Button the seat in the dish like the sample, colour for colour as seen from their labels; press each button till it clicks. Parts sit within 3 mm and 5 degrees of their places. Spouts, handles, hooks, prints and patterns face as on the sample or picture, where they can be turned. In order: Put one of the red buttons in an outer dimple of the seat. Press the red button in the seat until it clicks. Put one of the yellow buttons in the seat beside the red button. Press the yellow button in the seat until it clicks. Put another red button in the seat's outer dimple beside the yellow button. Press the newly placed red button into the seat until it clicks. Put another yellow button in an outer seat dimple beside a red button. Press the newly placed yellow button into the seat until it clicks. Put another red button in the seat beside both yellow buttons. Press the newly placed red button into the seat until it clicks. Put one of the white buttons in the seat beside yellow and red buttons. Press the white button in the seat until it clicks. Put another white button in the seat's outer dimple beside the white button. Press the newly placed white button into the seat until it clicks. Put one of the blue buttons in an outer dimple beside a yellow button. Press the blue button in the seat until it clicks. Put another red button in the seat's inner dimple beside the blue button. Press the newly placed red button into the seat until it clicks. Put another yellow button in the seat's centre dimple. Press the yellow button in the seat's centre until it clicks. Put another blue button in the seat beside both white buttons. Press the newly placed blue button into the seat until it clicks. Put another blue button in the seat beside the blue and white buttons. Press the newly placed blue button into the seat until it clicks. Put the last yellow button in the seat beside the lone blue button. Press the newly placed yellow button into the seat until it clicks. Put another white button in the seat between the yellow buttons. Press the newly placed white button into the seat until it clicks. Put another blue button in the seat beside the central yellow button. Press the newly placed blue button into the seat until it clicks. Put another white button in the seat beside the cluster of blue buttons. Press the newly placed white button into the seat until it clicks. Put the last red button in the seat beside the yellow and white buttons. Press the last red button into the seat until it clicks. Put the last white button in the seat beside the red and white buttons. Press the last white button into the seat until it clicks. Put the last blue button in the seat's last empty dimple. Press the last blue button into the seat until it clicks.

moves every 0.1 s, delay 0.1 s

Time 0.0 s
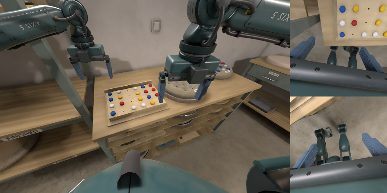C542 R529552306500600501600500509110e602511296 L450556345500600501600500509110e400516289 E494542

hold
B500499500
B499495499
B497491499
B496486498
B495482497
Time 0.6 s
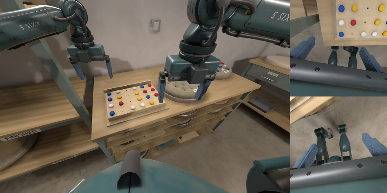C542 R529552306500600501600500509110e603511295 L450556345500600501600500509110e401516289 E494542

B493477496
B492474496
B492471496
B491468496
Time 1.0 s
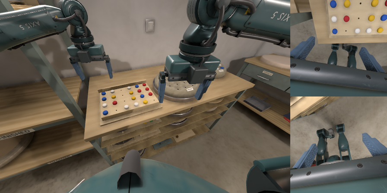C542 R529552306500600501600500509110e603511295 L450556345500600501600500509110e402516289 E494542

B490465495
B489463495
B489462494
B489462494
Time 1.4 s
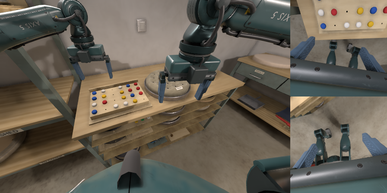C542 R529552306500600501600500509110e604511295 L450556345500600501600500509110e403516289 E494542

B489462494
B489462495
B489464495
B490466495
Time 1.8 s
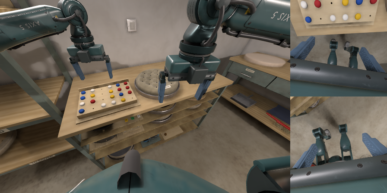C542 R529552306500600501600500509110e604511295 L450556345500600501600500509110e402516289 E494542

B491468495
B492470496
B492473496
B493477497
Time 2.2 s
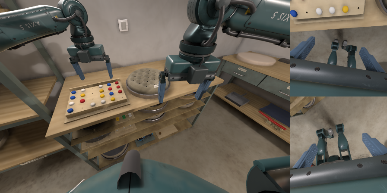C542 R529552306500600501600500509110e603511295 L450556345500600501600500509110e402516289 E494542

B494481497
B496486498
B497490498
B499495499
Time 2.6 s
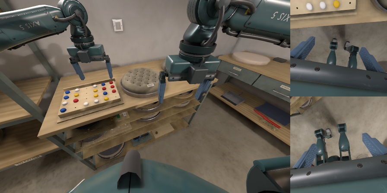C542 R529552306500600501600500509110e602511296 L450556345500600501600500509110e401516289 E494542

B502497498
B510496495
B520491489
B532485483
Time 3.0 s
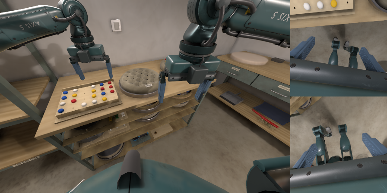C542 R529551306500600501600500509110e603511297 L450556345500600501600500509110e401516292 E494542

B541480477
B549477473
B554474470
B558472468
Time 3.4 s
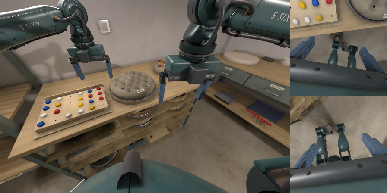C542 R529552306500600501600500509110e604511298 L450556345500600501600500509110e402516294 E494542

B560471466
B561471466
B557472468
B554474470
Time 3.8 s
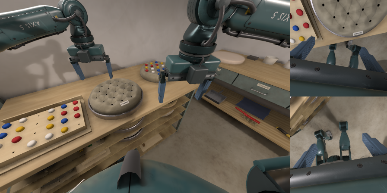C542 R529552306500600501600500509110e604511298 L450556344500600501600500509110e402516294 E494542

B547477473
B540481477
B531486482
B521491488
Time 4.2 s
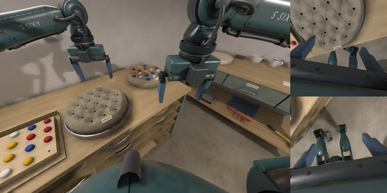C542 R529552306500600501600500509110e602511296 L450556344500600500600500509110e401516291 E494542

B510495495
hold
hold
hold
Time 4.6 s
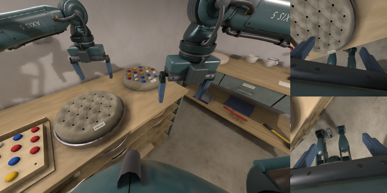C542 R529552306500600501600500509110e602511296 L450556345500600501600500509110e400516289 E494542

hold
hold
hold
hold
E512500
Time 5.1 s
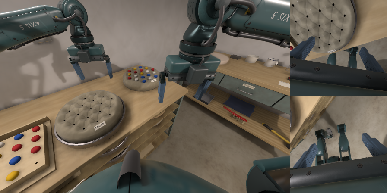C542 R529552306500600501600500509110e602511296 L450556345500600501600500509110e400516289 E494542

E537499
E572497
E602496
E620495
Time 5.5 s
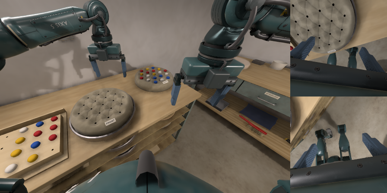C542 R542552299500600501600500492110e612511277 L471556352500600501600500491110e413516306 E504541

E620496
E603496
E570498
hold
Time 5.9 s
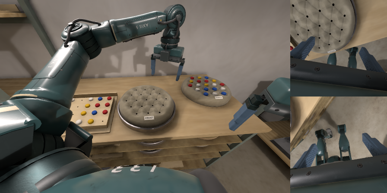C541 R571552269501600501583500444110e621511215 L535556350500600501582500443110e462517339 E533540

hold
hold
hold
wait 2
L491507503500493500460
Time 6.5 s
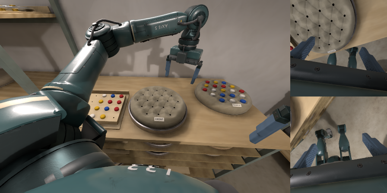C541 R573552265501600501580500439110e620511209 L542556348500600501579500439110e468517341 E536540

L480515507500485500460
L470522511500481500460
L464524513500482500460
L459525514500482500460
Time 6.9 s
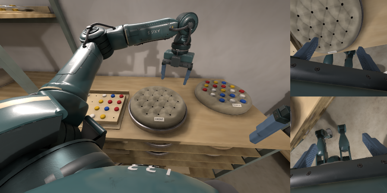C541 R573552265501600501580500439110e620511209 L532563351500600501590500457086e456521343 E536540

L457524514500482500461
L456522515500482500500
L455520515500482500500
L454517515499482501500e460508490
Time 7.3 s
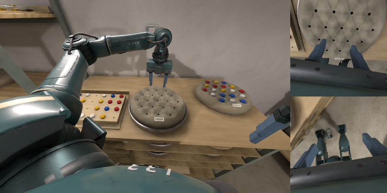C541 R573552265500600501580500439110e620511209 L514573358501600501598499482050e438527341 E536540

L453514516499482501500
L453511516500482500500
L452510516500482500500
L452509516500482501500
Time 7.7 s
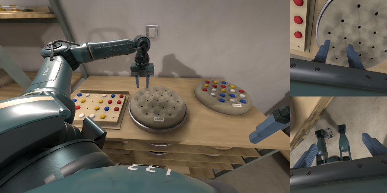C541 R573552265500600501580500439110e620512209 L494579365501600500600499509042e422531336 E536540

L453510516500482501500
L454513516500482500500
L455518516500482500500
L459523514500484501500
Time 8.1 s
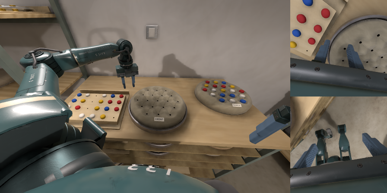C541 R573552265501600501580500439110e620512209 L474584372501600500594499535042e411536329 E536540

L464528512500487501500
L474528509500493500500
L482525506
L491515503
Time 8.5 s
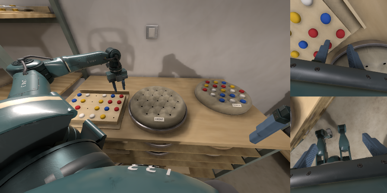C541 R573552265501600501580500439110e620511209 L461595377500600500587500549042e406539325 E536540

hold
hold
hold
hold
L507512502
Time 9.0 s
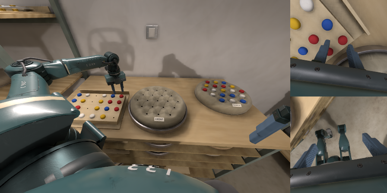C541 R573552265501600501580500439110e620511209 L460598378500600500587500549042e406539325 E536540

L511523503501500500497
L508523502
L503514501500500500500
L500508500
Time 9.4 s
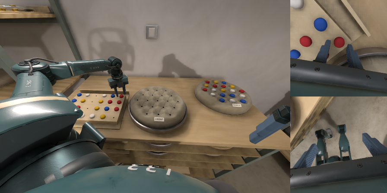C541 R573552265501600501580500439110e620511209 L463605378500600500587500549039e408540327 E536540

L500505500500500500461
hold
hold
L500499500
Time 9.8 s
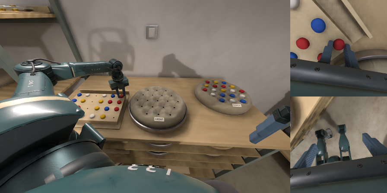C541 R573552265501600501580500439110e620511209 L463607379500600500587500549027e409540328 E536540

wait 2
L500499500
L500493500
L500486500
L500478500
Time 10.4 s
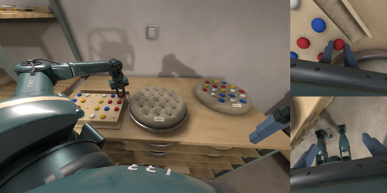C541 R573552265501600501580500439110e620511209 L463605379500600500587500549026e408540327 E536540

L502471500
L508461501e505490503
L516455503e511487508
L531463506e522486516
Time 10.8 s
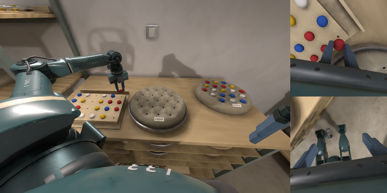C541 R573553265501600501580500439110e620512209 L465591379500600501587500549026e410537329 E536540

L544477508
L553489510
L556497511
L556500511
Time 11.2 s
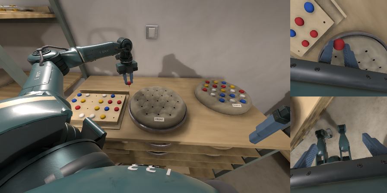C541 R573552265501600501580500439110e620511209 L484582382499600500587501549026e426532338 E536540

L554502510
L544504508
L532507506
L517505504
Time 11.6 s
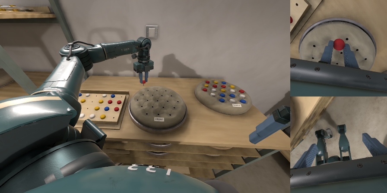C541 R573552265501600501580500439110e620511209 L504583385499600500587501549026e444531343 E536540

hold
hold
hold
hold
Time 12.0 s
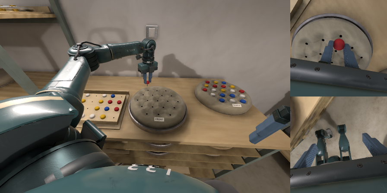C541 R573552265501600501580500439110e620512209 L507584386500600500587500549026e445531344 E536540

L503505501
L506509502
L505512501
L502512500e503501501
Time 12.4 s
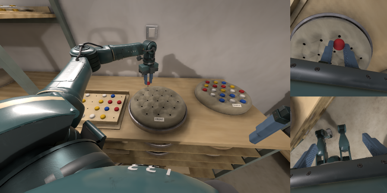C541 R573552265501600501580500439110e620512209 L509587387500600500587500549026e447532344 E536540

L500514500
L500514500
L499515500
L499514500
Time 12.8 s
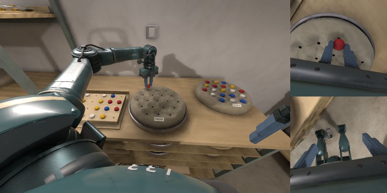C541 R573552265501600501580500439110e620511209 L509593387500600500587500549026e447534344 E536540

L500512500
L500510500
hold
hold
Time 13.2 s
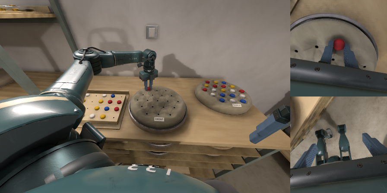C541 R573552265501600501580500439110e620511209 L509597386500600500587500549026e447535344 E536540

L500500500
hold
L500500500500500500510
L500500500500500500505
L500499500
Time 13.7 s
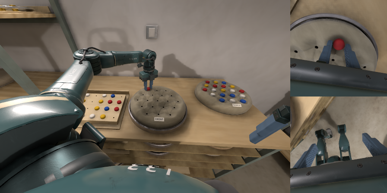C541 R573552265501600501580500439110e620511209 L509597387500600500587500549036e447535344 E536540

L500497500
L500493500
L500494500
hold
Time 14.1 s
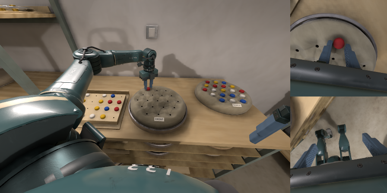C541 R573552265501600501580500439110e620511209 L509595387500600500587500549031e447535344 E536540

hold
L500500500500500500483
hold
hold
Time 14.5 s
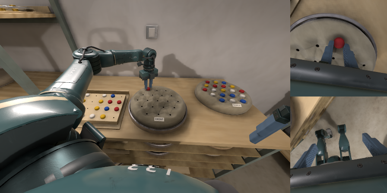C541 R573552265501600501580500439110e620511209 L509595387500600500587500549015e447535344 E536540

hold
L500503500
L500510500
L500515500
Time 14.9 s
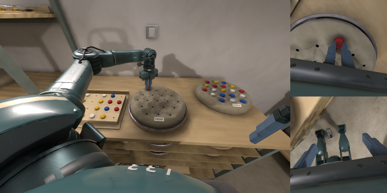C541 R573552265501600501580500439110e620511209 L509596387500600501587500549014e447535344 E536540

L499522500
L499525500
L499525500
hold
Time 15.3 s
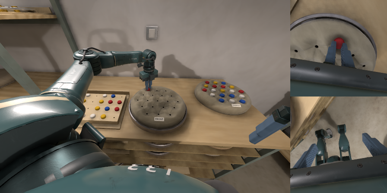C541 R573552266501600501580500439110e620512210 L509597388501600502587498549013e447536345 E536540

hold
L499510500
L497496498498500501528
L487488489
L475483479
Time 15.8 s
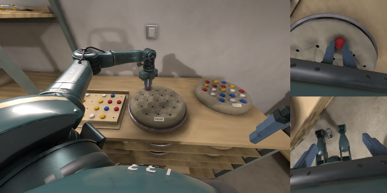C541 R573552265500600500580500439110e620511208 L507594385500600500587500549029e444534343 E536540

L464488470
L458497466e449499482
L456501463e448501477
L456501463
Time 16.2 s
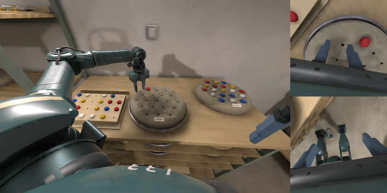C541 R573552265501600501580500439110e620511209 L490592371500600501587499549041e423534336 E536540

L456501463
L456501463
L456501463
L456501464
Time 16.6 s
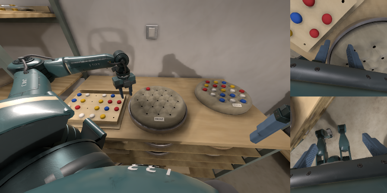C541 R573552265500600501580500439110e620511209 L471592356500600501587499549041e403539323 E536540

L456502464
L455504463
L456509464e470517445
L461514467e476515446
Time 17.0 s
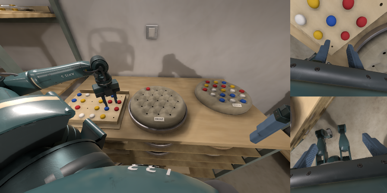C541 R573552265500600501580500439110e620511209 L452594341500600501587499549041e388545301 E536540

L474521478e486511461
L486525489
L495518497
hold
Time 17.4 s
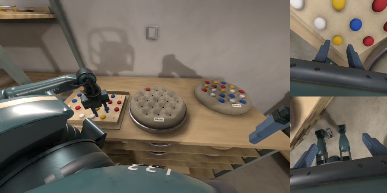C541 R573553265501600500580500439110e620512209 L444603335500600500587500549041e384549290 E536540

L500500500
hold
L501501500500500500497
L500507499
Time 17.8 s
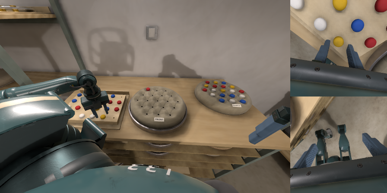C541 R573553265501600501580500439110e620512209 L445603335500600500587500549038e384548290 E536540

L500513499
L499512499
L500507500500500500461
hold
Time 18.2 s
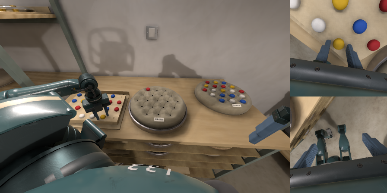C541 R573553265501600501580500439110e620512209 L444607335500600500587500549030e384548290 E536540

L500500500
hold
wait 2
L500499500
L500493500
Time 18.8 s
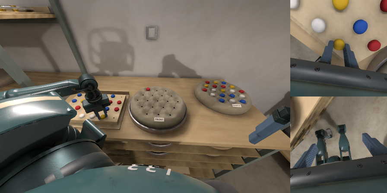C541 R573553265501600501580500439110e620512209 L444607335500600500587500549026e384548290 E536540

L500486500
L500478500
L502471501e501503504
L507462505e504502514
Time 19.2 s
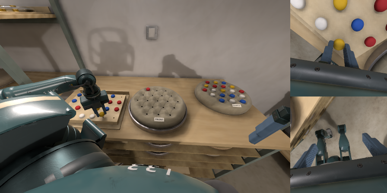C541 R573552265501600501580500439110e620512209 L445598335500600501587500549026e384548290 E536540

L514457510e509498527
L526465519
L537479527
L543492532
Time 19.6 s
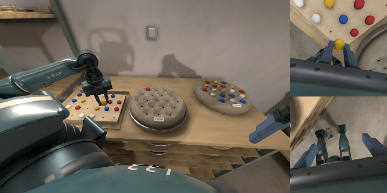C541 R573552265501600501580500439110e620512209 L455584342500600500587500549026e391544306 E536540

L545498533
L545500533
L544501533
L544501533
